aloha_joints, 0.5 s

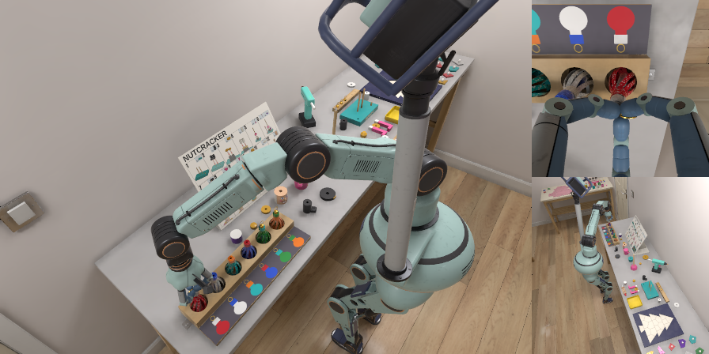R joints -62 55 57 -7 65 4, 302 584 107, 0 0 -100, 50 87 0, 3, tips 0 -9 131, 9 4 132, -8 6 127. Torso joints 282. Base. Camera -178 764 970, 49 -52 -70, -77 -64 -6
[-1.075, 0.960, 0.988, -0.126, 1.132, 0.078, 0.02, 0.000, -0.009, 0.131, 0.009, 0.004, 0.132, -0.008, 0.006, 0.127, 0.282, 0.000, 0.000, 0.000]

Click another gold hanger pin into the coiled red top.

[-1.075, 0.950, 0.984, -0.123, 1.147, 0.075, 0.00, 0.000, -0.005, 0.129, 0.002, 0.000, 0.128, -0.003, 0.003, 0.125, 0.282, 0.000, 0.000, 0.000]
